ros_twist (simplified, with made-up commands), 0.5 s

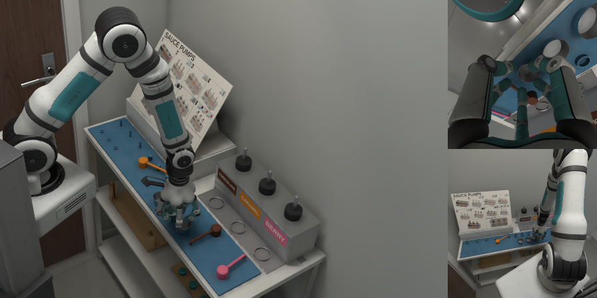R 371 -222 87, 0 0 -100, 88 -48 0, 41, tips 0 -28 146, 27 -9 146, 16 23 147, -17 23 146, -27 -8 147. Base. Camera -564 -906 1330, 66 39 -64, 57 -82 9

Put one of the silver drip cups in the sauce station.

twist: {linear: {x: -0.001, y: 0.000, z: -0.038}, angular: {x: 0.00, y: 0.00, z: 0.00}}
gripper: {position: 0.020}
thumb: {thumb_x: 0.000, thumb_y: 0.009, thumb_z: -0.001}
index: {index_x: -0.008, index_y: 0.003, index_z: -0.001}
middle: {middle_x: -0.005, middle_y: -0.007, middle_z: -0.003}
ring: {ring_x: 0.006, ring_y: -0.007, ring_z: -0.001}
little: {little_x: 0.008, little_y: 0.002, little_z: -0.003}
cmd_vel: {linear: {x: 0.000, y: 0.000}, angular: {z: 0.000}}
